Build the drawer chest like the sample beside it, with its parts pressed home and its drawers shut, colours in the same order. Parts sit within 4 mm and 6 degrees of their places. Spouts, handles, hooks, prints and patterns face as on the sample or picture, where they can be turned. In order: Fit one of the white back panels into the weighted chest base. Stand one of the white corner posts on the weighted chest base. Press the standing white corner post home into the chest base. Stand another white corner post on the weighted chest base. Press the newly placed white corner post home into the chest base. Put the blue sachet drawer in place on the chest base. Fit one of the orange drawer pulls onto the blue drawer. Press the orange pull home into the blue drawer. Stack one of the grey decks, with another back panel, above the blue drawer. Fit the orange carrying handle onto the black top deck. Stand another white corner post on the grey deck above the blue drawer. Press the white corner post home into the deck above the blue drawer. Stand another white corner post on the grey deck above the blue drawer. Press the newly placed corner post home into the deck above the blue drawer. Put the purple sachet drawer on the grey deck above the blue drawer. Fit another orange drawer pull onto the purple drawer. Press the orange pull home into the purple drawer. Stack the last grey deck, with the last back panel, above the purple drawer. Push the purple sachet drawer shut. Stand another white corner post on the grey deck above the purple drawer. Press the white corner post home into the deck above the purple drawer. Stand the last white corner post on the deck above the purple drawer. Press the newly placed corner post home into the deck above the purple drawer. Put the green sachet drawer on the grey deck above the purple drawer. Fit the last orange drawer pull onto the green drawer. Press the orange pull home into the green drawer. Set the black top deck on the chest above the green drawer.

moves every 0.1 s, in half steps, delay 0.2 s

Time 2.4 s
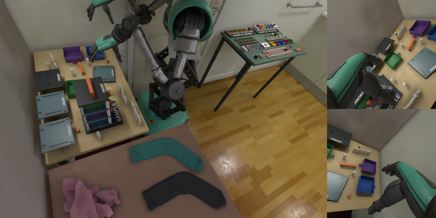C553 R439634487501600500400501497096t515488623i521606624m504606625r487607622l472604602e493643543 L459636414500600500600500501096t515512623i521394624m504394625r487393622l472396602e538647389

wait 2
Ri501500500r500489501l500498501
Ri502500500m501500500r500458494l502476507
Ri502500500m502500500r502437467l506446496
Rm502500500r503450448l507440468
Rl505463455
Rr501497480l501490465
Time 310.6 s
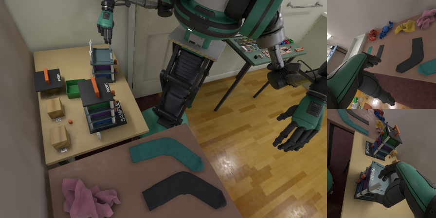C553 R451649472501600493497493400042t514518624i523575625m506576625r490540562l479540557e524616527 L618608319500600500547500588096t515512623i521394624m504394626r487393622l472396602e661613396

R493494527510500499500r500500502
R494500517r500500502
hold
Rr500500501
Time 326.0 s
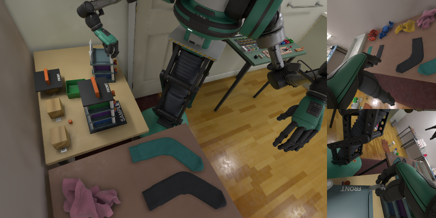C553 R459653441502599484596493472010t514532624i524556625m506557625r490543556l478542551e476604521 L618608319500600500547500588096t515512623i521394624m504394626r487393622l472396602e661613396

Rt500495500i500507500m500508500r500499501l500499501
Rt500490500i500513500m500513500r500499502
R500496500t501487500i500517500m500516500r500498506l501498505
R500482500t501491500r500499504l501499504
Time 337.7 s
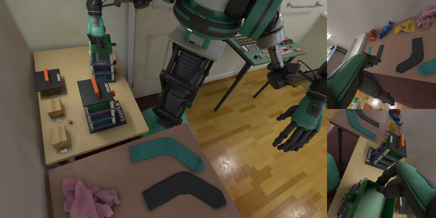C553 R449641441504599511515510402000t515540625i524552626m507554625r490542556l478542551e488612524 L618608319500600500547500588096t515512623i521394624m504394626r487393622l472396602e661613396

R501498499508506508500
R501498499508506508500
hold
R501500499503500500500
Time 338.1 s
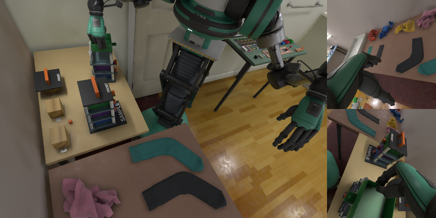C553 R449641441499599516511516402000t515540625i524552626m507554625r490542556l478542551e487610524 L618608319500600500547500588096t515512623i521394624m504394626r487393622l472396602e661613396

R500502500
hold
hold
hold
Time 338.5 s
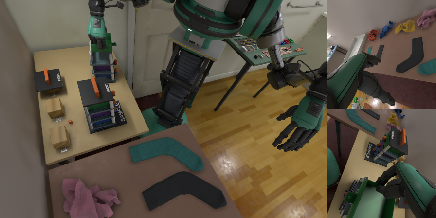C553 R449641441499598518510518402000t515540625i524552626m507554625r490542556l478542551e486610524 L618608319500600500547500588096t515512623i521394624m504394626r487393622l472396602e661613396

R500502500501500501500
R500506500
R501514499t504520492i498491496m499493497
R500522500
R497532500499500501500
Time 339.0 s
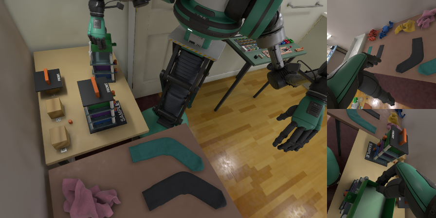C553 R449642441498598519510519402000t515540625i524552626m507554625r490542556l478542551e486610524 L618608319500600500547500588096t515512623i521394624m504394626r487393622l472396602e661613396

R496540499
R497540500
R500536500
R500530500
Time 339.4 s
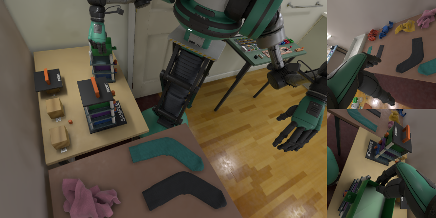C553 R449650441498598518510518402000t515540625i524552626m507554625r490542556l478542551e488611525 L618608319500600500547500588096t515512623i521394624m504394626r487393622l472396602e661613396

R500522500
R499516501
R499512501
R500506500
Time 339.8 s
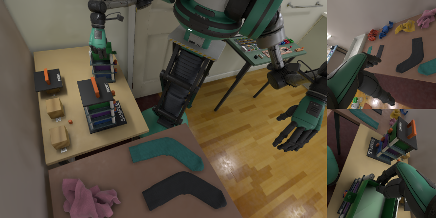C553 R449656441498598518510518402000t515540625i524552626m507554625r490542556l478542551e490612525 L618608319500600500547500588096t515512623i521394624m504394626r487393622l472396602e661613396

hold
hold
R500500500t503515495i498493498m499494498
R500502500t501505498i499498499m500498499
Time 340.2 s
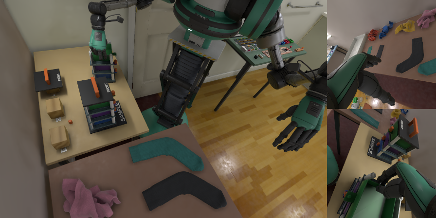C553 R449657441497598518510518402000t516540625i524552626m507554625r490542556l478542551e490612525 L618608319500600500547500588096t515512623i521394624m504394626r487393622l472396602e661613396

Rt500499500i500500499m500501500
Rt500499500i500501500m500502500
Rt500499500i500502500m500502500
Rt500498500i500503500m500503500
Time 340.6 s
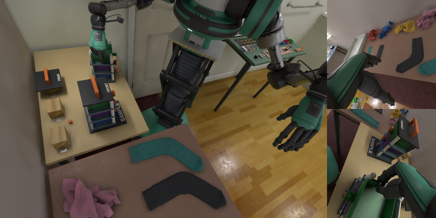C553 R449657441497598518510518402002t515538625i525554626m506556625r490542556l478542551e490612525 L618608319500600500547500588096t515512623i521394624m504394626r487393622l472396602e661613396

Rt500494500i500507500m500505500r500499502l500499501
R500496500t500492499i500509499m500508500r500497503l501497503
R500480500m500505500r500498506l500499504
R499460499i499503500l500499503
R497442494500498500500t500499500r500500503l500499505
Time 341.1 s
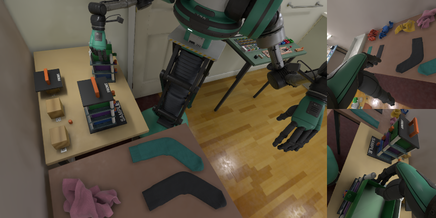C553 R449657441498598518510518402015t515532625i524562625m507563625r490540558l479540553e490612525 L618608319500600500547500588096t515512623i521394624m504394626r487393622l472396602e661613396

R491434483499496499500r500500502
R482450459496490499500r500500502l501500504
R472474432493486499500r500500502l501500502
R470496414492482497500r500500502
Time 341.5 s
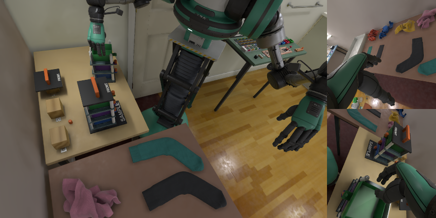C553 R447645438497599517512517402019t515530624i523563626m507564625r490540563l478539558e482610522 L618608319500600500547500588096t515512623i521394624m504394626r487393622l472396602e661613396

R473514408490480496500r500500502
R477534421490480496500
R479552439490484496500
R486572463492490497500
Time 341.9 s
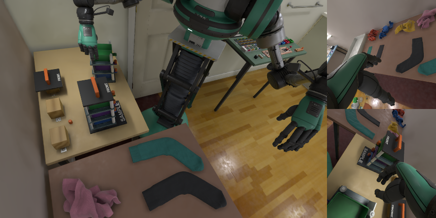C553 R441645420498599511526511404018t515530624i523563626m507564625r490540565l479539559e469608509 L618608319500600500547500588096t515512623i521394624m504394626r487393622l472396602e661613396

R494588483494494500500
R501590496
R501578499
R500560500
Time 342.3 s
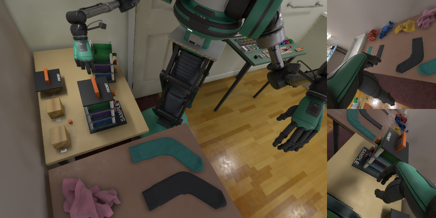C553 R439661413499600507533507406018t515530624i523563626m507564625r490540566l479539559e469613504 L618608319500600500547500588096t515512623i521394624m504394626r487393622l472396602e661613396

R500544500
R501524501
R500508500
hold
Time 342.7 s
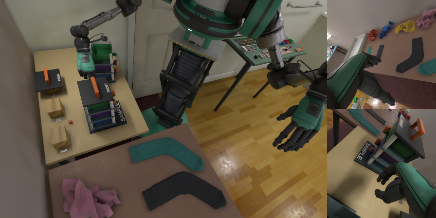C553 R439673413499600506533506406018t515530624i523563626m507564625r490540566l479539559e471615502 L618608319500600500547500588096t515512623i521394624m504394626r487393622l472396602e661613396

hold
R501500501
R503500506500502500500 B501499502
R503500511 B501497506
R503500520500504500500 B502496510
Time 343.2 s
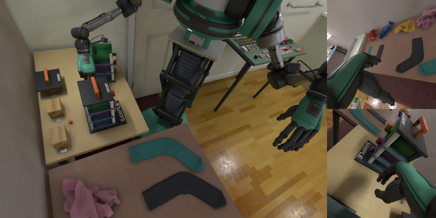C553 R440674413499600506533506406018t515530624i523563626m507564625r490540566l479539559e472615503 L618608319500600500547500588096t515512623i521394624m504394626r487393622l472396602e661613397

R504500527500506500500 B504494514
R507500533499508499500 B505493517
R507500535501508499500 B505492520
R509500537501508499500 B505491521
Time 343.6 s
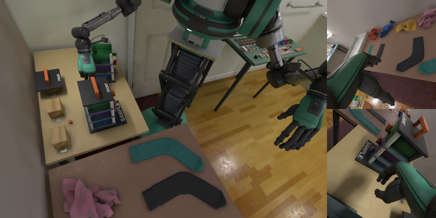C553 R440673413498600506533506406018t515530624i523563626m507564625r490540566l479539559e469615504 L620608321500600500544500590096t515512623i521394624m504394626r487393622l472396602e661613400

R509500537500508500500 B505491521
R509500537500508500500 B505492520
R507500535500506500500 B505492519
R507500530500506500500 B504493517
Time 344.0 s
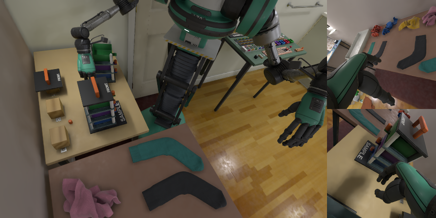C553 R439674413499600506533506406018t515530624i523563626m507564625r490540566l479539559e466613506 L624608324500600500538500592096t515512623i521394624m504394626r487393622l472396602e660613406

R506500523500506500500 B503494514
R504500518 B503496510
B502498505
hold
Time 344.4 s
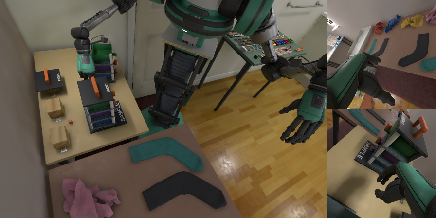C553 R439674413499600506533506406018t515530624i523563626m507564625r490540566l479539559e465613506 L626608327500600500534500594096t515512623i521394624m504394626r487393622l472396602e658613410

R503498500
R501498501
hold
hold
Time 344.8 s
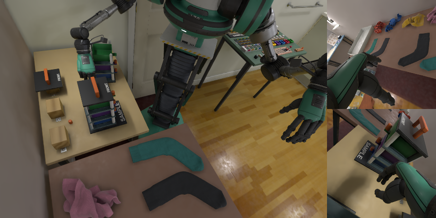C553 R439674413499600506533506406018t515530624i523563626m507564625r490540566l479539559e465613506 L627608327500600500533500594096t515512623i521394624m504394626r487393622l472396602e658613410

hold
hold
hold
R486494492t500498500i500502500m500502500
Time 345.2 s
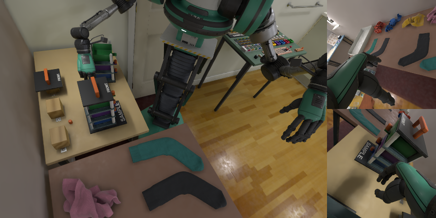C553 R439674413499600506533506406018t515530624i523563626m507564625r490540566l479539559e465613506 L627608327500600500533500594096t515512623i521394624m504394626r487393622l472396602e658613410

R469488480499498501500t500493500i500507500m500507500
R450484468499496501500
R439486456496496501500t500496500
R432494441494496503500
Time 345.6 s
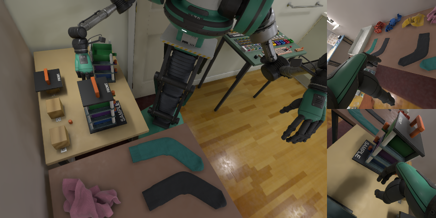C553 R435672411498600505534505406027t515526624i523568626m507568625r490540566l479539559e460612501 L627608327500600500533500594096t515512623i521394624m504394626r487393622l472396602e658613410

R436508428494494503500
R449520418496492504500
R465530414494494506500
R483528407493494504500
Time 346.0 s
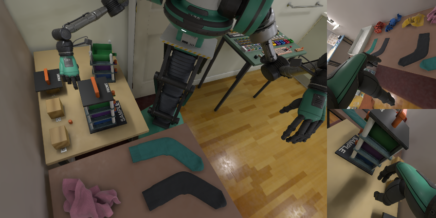C553 R421672397497600502538503408032t515524624i523570626m507570625r490540566l479539559e452613485 L627608327500600500533500594096t515512623i521394624m504394626r487393622l472396602e658613410

R500524401494494503500
R513516400496494504500
R520514404496496504500
R518526422
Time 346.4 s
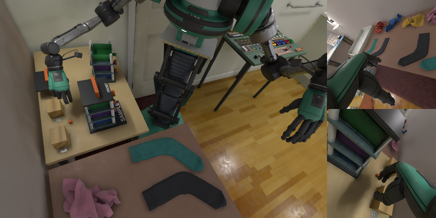C553 R418678376495600498543501410032t515524624i523570626m507570625r490540566l479539559e452616464 L627608327500600500533500594096t515512623i521394624m504394626r487393622l472396602e658613410

R514538443496498501500
R508544472
R503540492
R501524501
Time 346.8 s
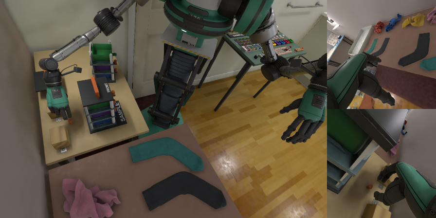C553 R422684361494600496545499411032t515524624i523570626m507571625r490540566l479539559e455616450 L627608327500600500533500594096t515512623i521394624m504394626r487393622l472396602e658613410

R501508501
hold
hold
R500510500501500501500
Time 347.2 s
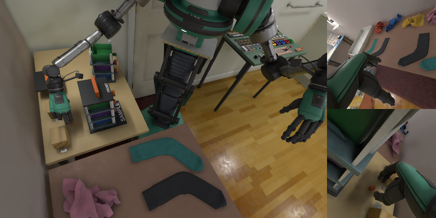C553 R422689361493600496545499411032t515524624i523570626m507571625r490540566l479539559e456616449 L627608327500600500533500594096t515512623i521394624m504394626r487393622l472396602e658613410

R500520500503500500500
R500528500
R500532500
R501530501
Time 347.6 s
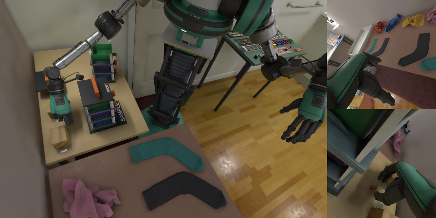C553 R422692361493600497545500411032t515524624i523570626m507571625r490540566l479539559e457616446 L627608327500600500533500594096t515512623i521394624m504394626r487393622l472396602e658613410

R500522500
R500514500
R500506500
hold
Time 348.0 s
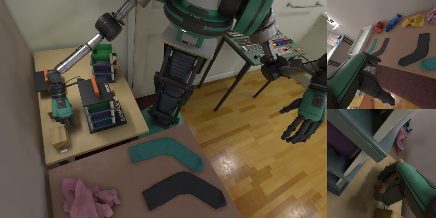C553 R422698361493600497545500411032t515524624i523570626m507571625r490540566l479539559e458616442 L627608327500600500533500594096t515512623i521394624m504394626r487393622l472396602e658613410

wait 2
Rt500506500i500495500m500496500
hold
Rt500506500i500494500m500495500
Rt500505500i500494500m500495500
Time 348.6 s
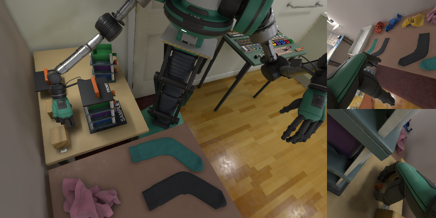C553 R422698361493600497545500411027t515526624i523568626m507568625r490540566l479539559e458616442 L627608327500600500533500594096t515512623i521394624m504394626r487393622l472396602e658613410

Rt500504500i500494500m500495500
Rt500504500i500494500m500495500
Rt500504500i500494500m500495500
Rt500505500i500494500m500495500
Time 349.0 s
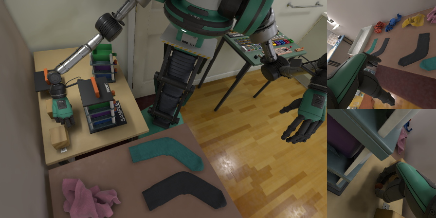C553 R422698361493600497545500411014t515532624i524560626m507562625r490540566l479539559e458616442 L627608327500600500533500594096t515512623i521394624m504394626r487393622l472396602e658613410

Rt500500499i500499499m500498500
Rt501507498i499496498m500498499
Rt501514495i499494497m499496497r500500497l500500498
Rt502518494i498492497m499494497
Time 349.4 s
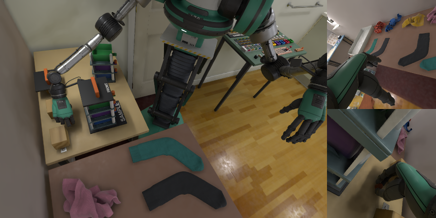C553 R422698361493600497545500411011t515532625i524557626m507559626r490540566l479539559e458616442 L627608327500600500533500594096t515512623i521394624m504394626r487393622l472396602e658613410

Ri498492497r500500497l501500497
Rt502515495i498492497m500493497r500500497
Rr500500497l501501497
Rr500500497
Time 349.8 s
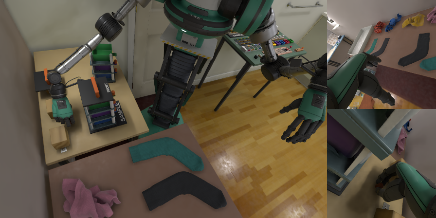C553 R422698361493600497545500411008t515535624i524557625m506559625r490540563l479539557e458616442 L627608327500600500533500594096t515512623i521394624m504394626r487393622l472396602e658613410

hold
R499488499r500501497l500500498
R499468499
R499446501
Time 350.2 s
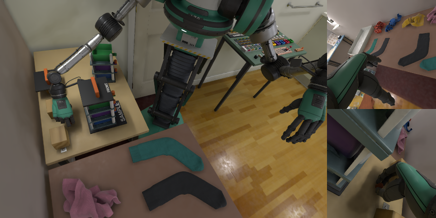C553 R422698361493600497545500411008t515535624i524557625m506559625r490540559l479540554e458616443 L627608327500600500533500594096t515512623i521394624m504394626r487393622l472396602e658613410

R501424501r499501499l500501499
R500408503
R503400506
R504396510r500501499l500501499
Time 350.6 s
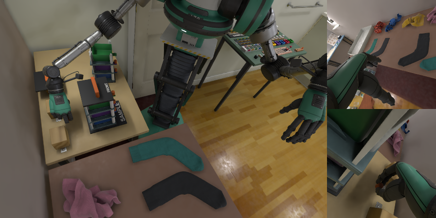C553 R422684361493600497545500411008t515535624i524557625m506559625r490541557l479540552e454616452 L627608327500600500533500594096t515512623i521394624m504394626r487393622l472396602e658613410

R507396516
R510398524
R514402534
R518408544499502499500
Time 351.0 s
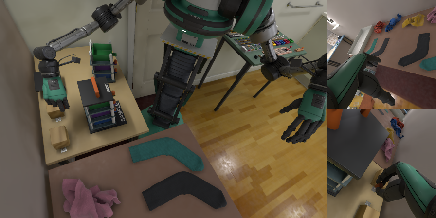C553 R423662364493600497545500411008t515535624i524557625m506559625r490542556l478542551e449613461 L627608327500600500533500594096t515512623i521394624m504394626r487393622l472396602e658613410

R523416557
R528426568
R533440578
R531454579501502499500
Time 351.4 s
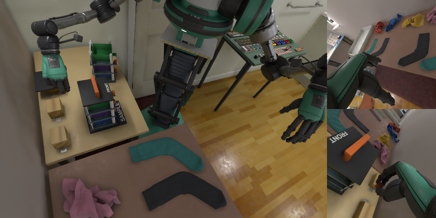C553 R427643374493600496544499410008t515535624i524557625m506559625r490542556l478542551e446609475 L627608327500600500533500594096t515512623i521394624m504394626r487393622l472396602e658613410

R528462574
R524470561
R518476547
R510486530
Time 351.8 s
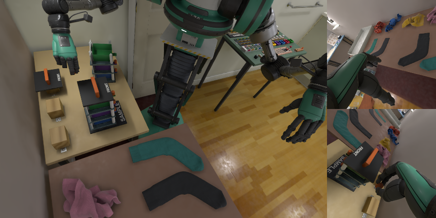C553 R433633390493600496543499410008t515535624i524557625m506559625r490542556l478542551e449608489 L627608327500600500533500594096t515512623i521394624m504394626r487393622l472396602e658613410

R504494513
hold
hold
hold
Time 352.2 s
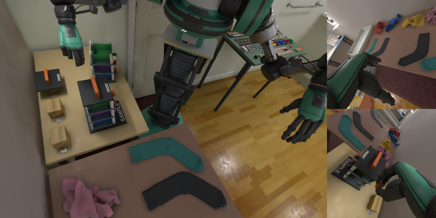C553 R435631396493600496543499409008t515535624i524557625m506559625r490542556l478542551e451609492 L627608327500600500533500594096t515512623i521394624m504394626r487393622l472396602e658613410

hold
hold
R500500497 B500500498
R501500493 B500501496
R503500489500498500500 B499501494
